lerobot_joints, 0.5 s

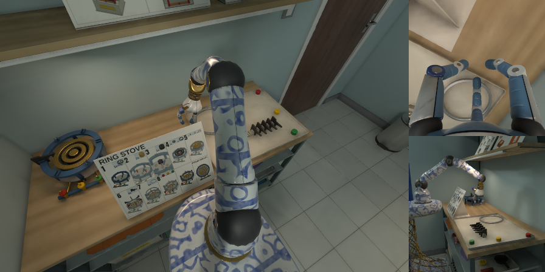R joints 22 48 9 79 10 62 -22, 577 -83 940, -6 30 -95, 100 2 -6, 37, tips 0 -26 147, 23 13 146, -23 14 147. Torso joints 582. Base. Camera 7 116 1600, 55 -28 -79, -46 -89 0
{"j1.pos": 22.3, "j2.pos": 47.9, "j3.pos": 9.2, "j4.pos": 79.0, "j5.pos": 10.2, "j6.pos": 62.0, "j7.pos": -21.7, "grip.pos": 26, "thumb_x.pos": 0.0, "thumb_y.pos": -26.4, "thumb_z.pos": 146.9, "index_x.pos": 23.2, "index_y.pos": 12.9, "index_z.pos": 146.4, "middle_x.pos": -23.2, "middle_y.pos": 13.5, "middle_z.pos": 146.7, "t1.pos": 582.3, "forward.pos": 0.0, "left.pos": 0.0, "turn_left.pos": 0.0}

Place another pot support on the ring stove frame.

{"j1.pos": 25.1, "j2.pos": 44.8, "j3.pos": 6.2, "j4.pos": 84.6, "j5.pos": 12.3, "j6.pos": 56.7, "j7.pos": -17.0, "grip.pos": 26, "thumb_x.pos": 0.0, "thumb_y.pos": -26.1, "thumb_z.pos": 146.9, "index_x.pos": 23.1, "index_y.pos": 13.7, "index_z.pos": 147.3, "middle_x.pos": -23.3, "middle_y.pos": 13.7, "middle_z.pos": 146.7, "t1.pos": 582.3, "forward.pos": 0.0, "left.pos": 0.3, "turn_left.pos": 0.0}
